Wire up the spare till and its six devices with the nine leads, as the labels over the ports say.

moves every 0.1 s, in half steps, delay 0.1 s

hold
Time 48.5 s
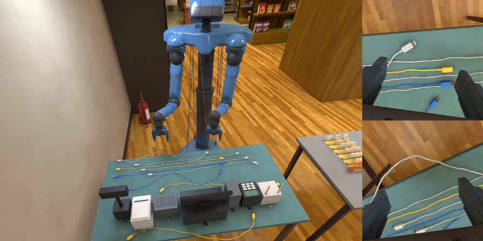C540 R450760503500600500599500484094e476721576 L549759501500600500599500484094e583724569

E499507
E497521
E496531
E497527
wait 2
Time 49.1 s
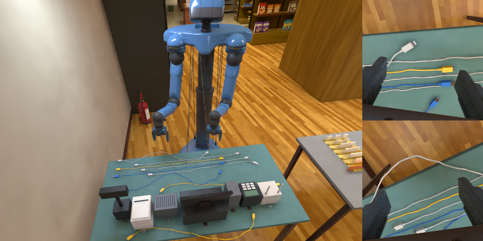C540 R450760503500600500599500484094e476721576 L549759501500600500599500484094e583724569

hold
hold
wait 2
R504502497500502500460 L514502500500494500460
R506504497498502500460 L530504497498488500460
R509504494496504501460 L552508494496478501460
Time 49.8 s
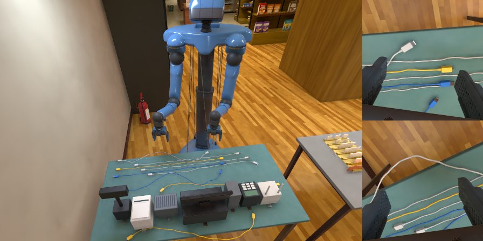C540 R450760503500600500599500483094e476721576 L550760501500600500599500486094e584724569

R515506492496504501500 L570512493496470501500
R518508489496506501500 L582514493494466499500
R520510489494508501460 L588514492494464499500
R522512486492508501464 L590514491496464499500
R526516484492510501500 L590514491493464497500
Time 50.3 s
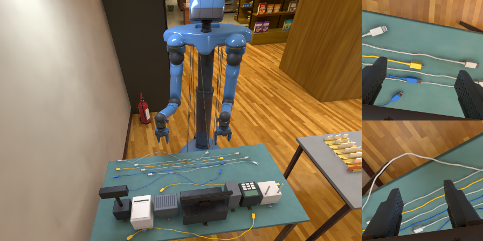C540 R454762500499600496598500478054e478722577 L569763499500600496599501514094e589726575

R529518481492510503500 L590514491493464495460
R529518479490512504500 L590514491495462497461
R531518479490512502500 L590516491495462497500
R531518481490512502500 L590516491495464497500
R531518481490512504500 L590514491495464495500
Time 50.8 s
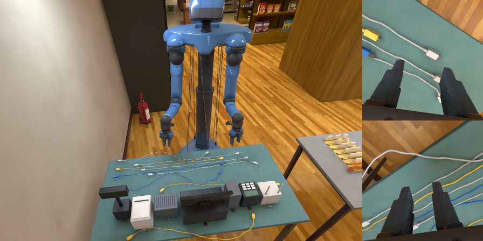C540 R462767495496599488595500468028e481723579 L594767496504600492588500547044e593726579

R531518479490512504500 L590512491495462495500
R531518479490512504500 L590514491495462495500
R529518481490512504500 L590514493495464495500
R529516481490512504500 L590514493495464495500
R531516479492512503500 L590514491497464494500
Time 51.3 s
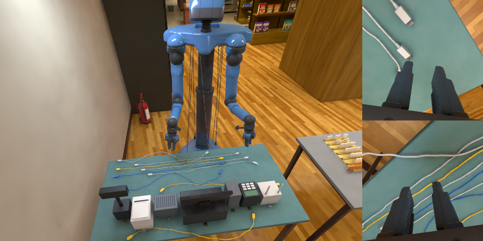C540 R471772489491598480590500457028e484723580 L619771494511599490566500575029e595726577

R531516479493512505500 L590514493497464494500
R529516479491510506500 L590514493497462494500
R528516483492510503500 L590514493497462494500
R524516486492510503500 L590512493499464492500
R522512486492508503500 L590512493499464492500
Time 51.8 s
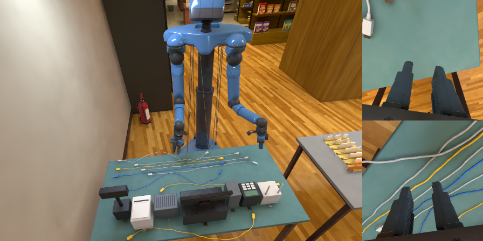C540 R479777484484595475585500448028e487723579 L645776492518598493536500593029e601724569

R520510487494508503500 L588512494499464494500
R516510487496506503500 L588514496499464494500
R515508490496506503500 L586514494499464494500
R513506492496504503500 L576510496499468494500
R509504494498504502500 L560508496499474494500
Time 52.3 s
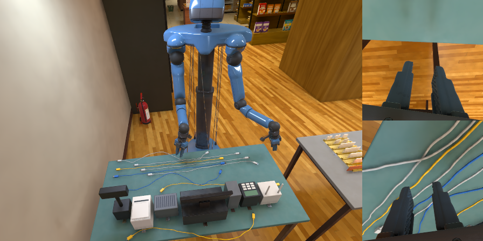C540 R484780480479593471581500441028e489722577 L669780490525597500501500600029e611720558

R506504497498504500500 L542506499499482496500
L526502500500490498500
L512500500
R500500500
hold
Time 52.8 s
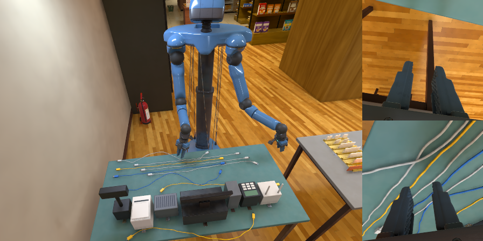C540 R485781479478593470580500440028e489722576 L680781490527596504486500599029e618716552

hold
hold
B502499500
L500498500500498500500 B506498500
B511497499
B516497499
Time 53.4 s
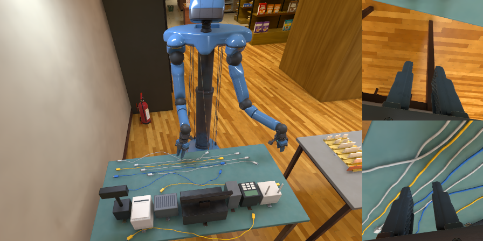C540 R485781478478593470580500440028e489722575 L679781489528596504486500599029e617716551

B520496499
B523494499
B526493499
B529493498
B531492498
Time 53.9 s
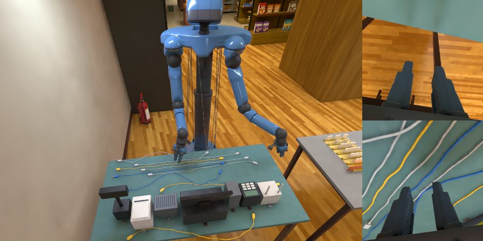C540 R479781466478593470580500439028e484722565 L674781476528596504486500599029e612716540

B533491498
B535491499
B536492498
B537491498
B536491498
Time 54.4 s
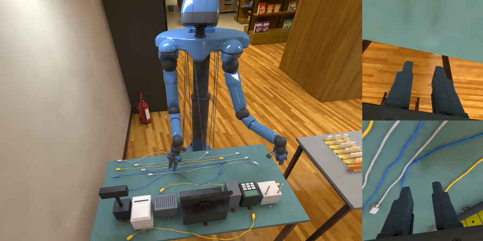C540 R470781449477593471579500439028e476722547 L665781457528596504487500599029e604716522

B535491498
B533492498
B532492498
B530493499
B527493499
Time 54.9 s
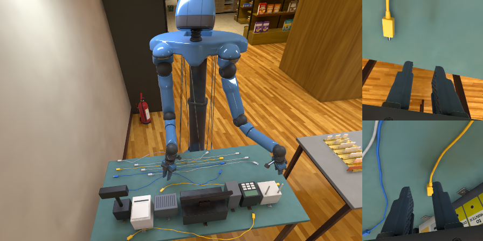C540 R461781431477593471579500438028e468722530 L656781438528596503488500599029e596716503

B523494499
B520495499
B516496499
B512497499
B507498499
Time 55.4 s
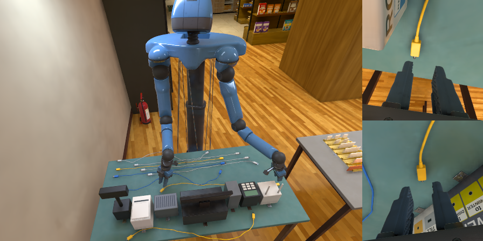C540 R456781421477593471578500438028e462722518 L650781427528596503488500599029e590716491

hold
hold
hold
hold
hold
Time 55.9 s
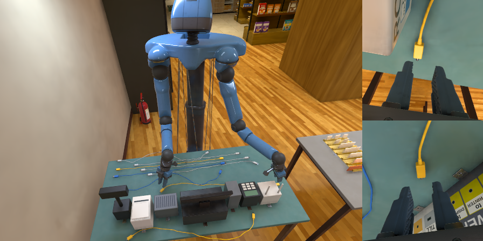C540 R455781420477593471578500438028e461722517 L650781426528596503488500599029e589716490

hold
L501510496499498506492
L503522495498498513500
L507536493497496519500
L509546492496494523500
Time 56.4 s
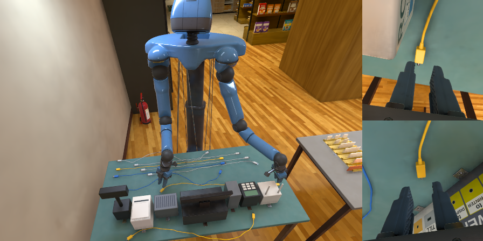C540 R455781420477593471578500438028e461722517 L650785425521598503487500599021e591714488

L507550493497496519500
L503550495498500511500
L500532498499510504500
L498510500500522500500
L498502500500528500500
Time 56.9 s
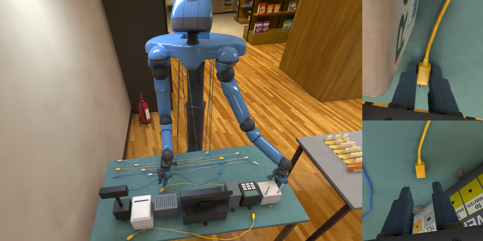C540 R455781420477593471578500438028e461722517 L652796423510600501488500599021e600707481

L500500502500530500500
L500498502500530500500
L500500500500530500500
L500500500500530500500
L500500500500530500500
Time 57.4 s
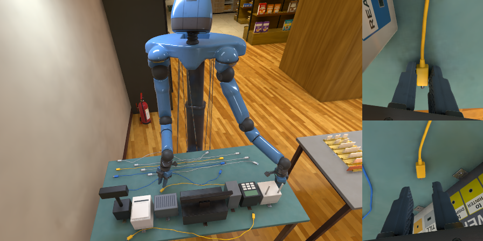C540 R455781420477593471578500438028e461722517 L651796423510600498519500598021e599708482

L500500500500530500500
L500500502498530498500
L500498502496528491500
L498496502493524485500
L498496500490520481500
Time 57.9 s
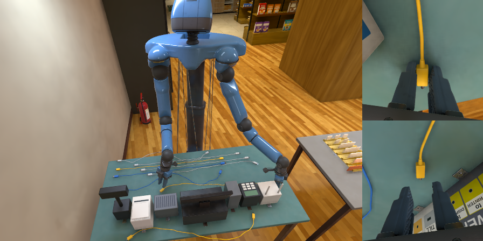C540 R455781420477593471578500438028e461722517 L652796424513599494545500589021e597711485

L498498502488518480500
L498496500486516480500
L498496500488514482500
L500498500492510487500
L500498500495506493500
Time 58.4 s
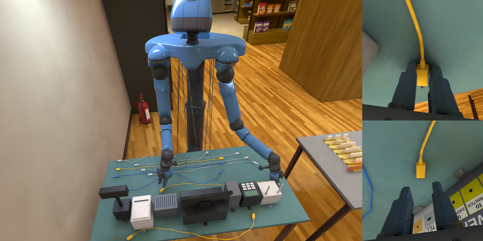C540 R455781420477593471578500438028e461722517 L651795424527594481558500582021e588718496

L500498500497502496500
L500500500
hold
hold
hold
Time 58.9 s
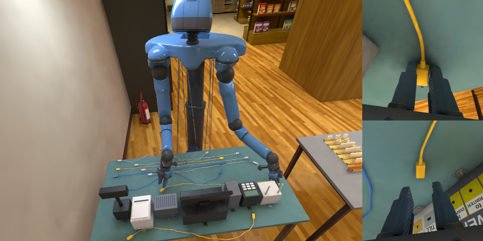C540 R455781420477593471578500438028e461722517 L651795424530593478560500580021e586720498

hold
hold
L500500502
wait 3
L500498500500496500508
L500498500500488500500
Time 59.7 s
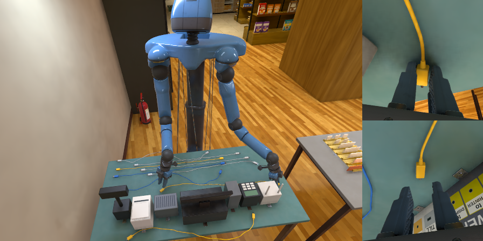C540 R455781420477593471578500438028e461722517 L651795424530593478560500580021e586720498

L498500500500484500500
L498500500500482498500
L500500500500484498500
L500498500500488500500
hold
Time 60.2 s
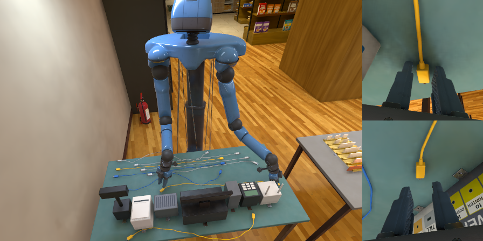C540 R455781420477593471578500438028e461722517 L651795424533593482549500587029e586719497

hold
hold
R500506500500506500492 L500500502500500500492
R498516498500512500500
R495526497500518500500 L502500500500498500500
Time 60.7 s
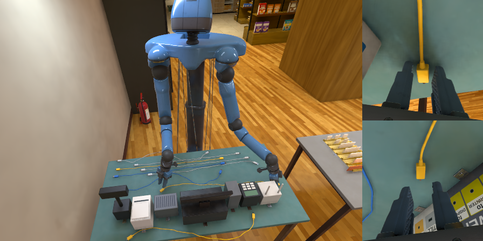C540 R455781420477593471577500436028e462722516 L651795424533593483546500589029e586719496

R497534494500524500500 L502500500
R497542494500524500500
R497546496500518500500 L500502502500498500500
R498538500500510500500
R498526502
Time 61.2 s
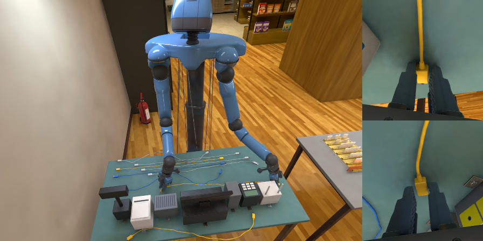C540 R454793419471593477563500422020e463719510 L651795424534593484544500590021e586719496

R500512500
hold
hold
R500500502500500500479 L502500500500500500480
hold
hold
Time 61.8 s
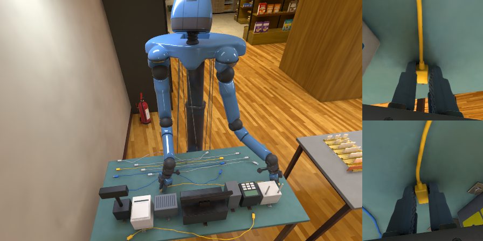C540 R454795419471593477562500422020e463719509 L651795424534593484544500590021e586719496

hold
hold
hold
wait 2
R500492502 L495484505
R501482506 L490464510
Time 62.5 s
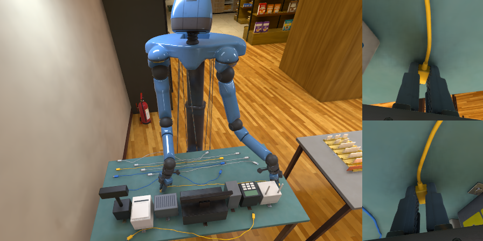C540 R454795419471593477562500422014e463719509 L651795424534593484544500590015e586719496

R504472509 L478446512500502500500
R506464511500498500500 L462434513500506500500
R506456511500492500500 L432446507500512500500
R505456507500486500500 L408468497500518500500
R504472499500482500500 L395486491500520500500
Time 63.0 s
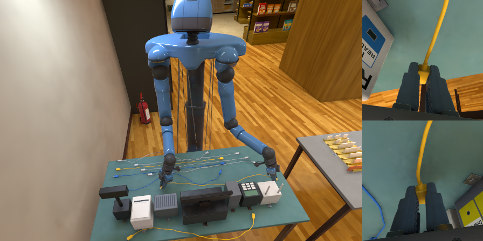C540 R455787421472593476565500424014e463721514 L642782427533593482549500587015e579723504

R503488493500478500500 L392494490500522502500
R500494490500476500500 L392498490500522502500
R500496490500476500500 L392500490500522502500
R500496492500478500500 L393502492500522500500
R502494491500476500500 L391500492500522500500
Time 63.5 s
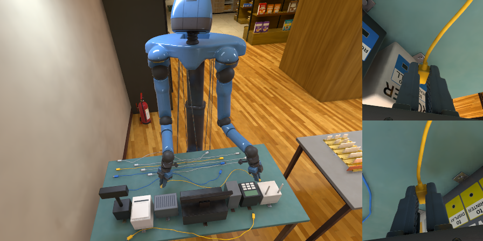C540 R456783420477593471579500439014e462722516 L613780424529593476565500576015e569726514

R502494491500476500500 L390498490500522502500
R500496492498476500500 L392500490500522502500
R500496492500476500500 L392500490498522502500
R500496492500476500500 L391500492498522502500
R502494489500478500500 L391500492500522500500
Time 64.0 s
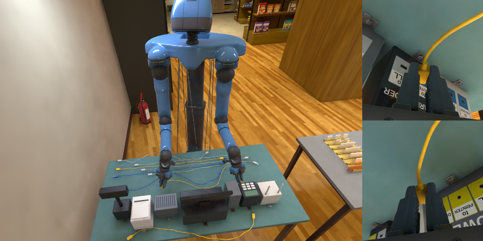C540 R456782417484593466591500458014e461722517 L583779422523593470579500561015e565726519

R502496491500478500500 L392498490500522500500
R500496492500476500500 L392498490500522502500
R500496492500476500500 L390500490500522502500
R502494491500476500500 L390500490500522502500
R502494491500476500500 L390498490500522502500
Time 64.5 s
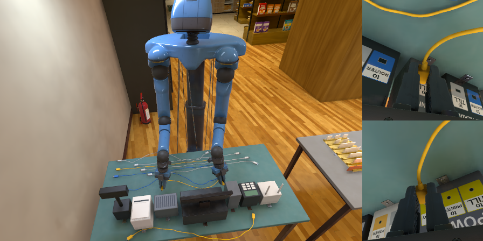C540 R457781415492593463598500480014e460722516 L553779420517593466590500543015e563726517

R500494492500478500500 L393498492500522502500
R501496494500478500500 L393498492500522500500
R503496493500480498500 L393498492500520500500
R501496494500482500500 L397498491500520502500
R499496496500486500500 L409498493500518502500
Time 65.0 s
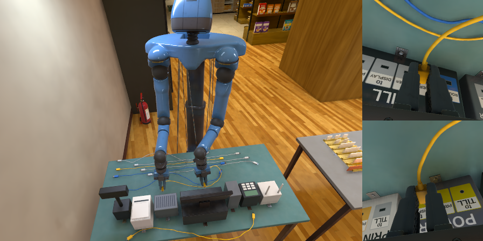C540 R457780413500593463600500499014e458721514 L526779417510593464597499525015e556724509

R502498498500490500500 L426498496500516500500
R502498498500492500500 L449498497500512500500
L467498498500506502500
R500498500500498500500 L486500499500502502500
hold
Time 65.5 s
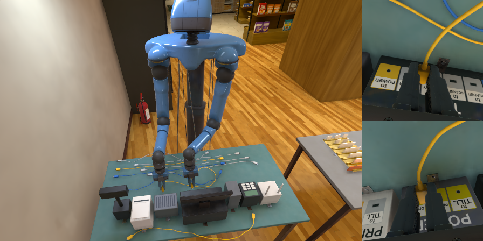C540 R457779412504593463599500510014e458721513 L504779416505593463599500511015e549722503

hold
hold
hold
hold
L487504498
L472510493
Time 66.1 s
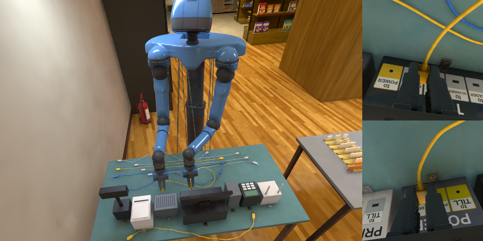C540 R457779412504593463599500511014e458721513 L504779416504593463599500511015e548722502

L455516488
L444520484
L454526482500502500500
L474530480
L488522480
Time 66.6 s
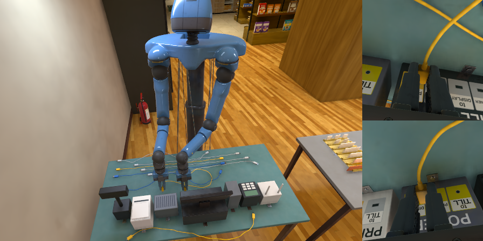C540 R457779412504593463599500511014e458721513 L493784412505593463599500511015e540718495

L499510482
L503502483
L503498485
L501496484
L502496479
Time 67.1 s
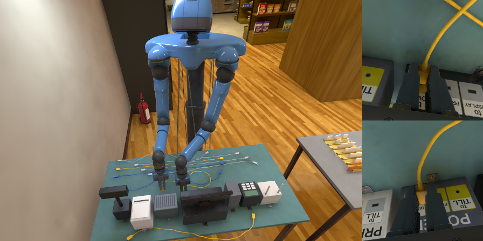C540 R457779412504593463599500511014e458721513 L492787407504593463599500510015e537715490

L503498473494500501500
L502500465492500500500
L502502459492500500500
L502504457
R500506492 L502504459490500502500
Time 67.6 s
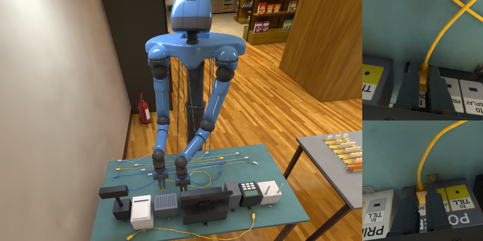C540 R457778413504593462599500511014e458721513 L492787406505593463599499511015e536713488

hold
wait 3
L503504463492500500500
hold
L501502473494500501500
L501500486496500501500
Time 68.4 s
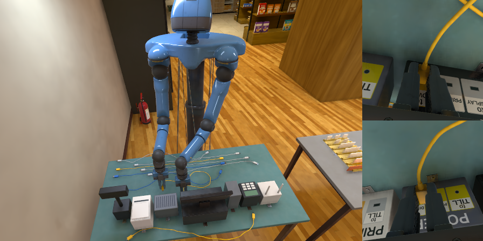C540 R457778413504593462599500511014e458721513 L492787406504593463599500511015e536713488

L499500494498500500500
L498498500500500500500
L500498502
hold
hold
